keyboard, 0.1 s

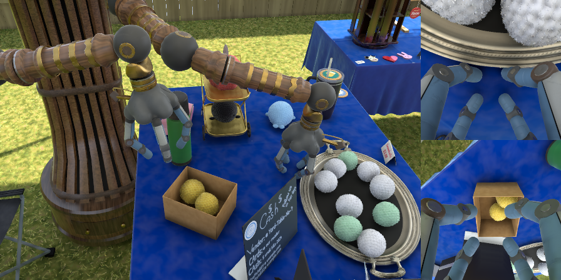R -124 612 717, 17 98 -9, 94 -13 31, 65, tips 0 -42 179, 42 0 178, 0 42 178, -42 0 179. L 268 821 866, -13 99 5, 40 10 -91, 48, tips 0 36 180, 32 0 179, 0 -32 179, -32 0 179. Camera 844, 0 63 77, 100 0 0

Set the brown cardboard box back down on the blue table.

R> x1 L> a2 r8 w2 z21 thumb 0 4 -1 index 6 0 0 middle 0 -5 0 ring -5 0 0
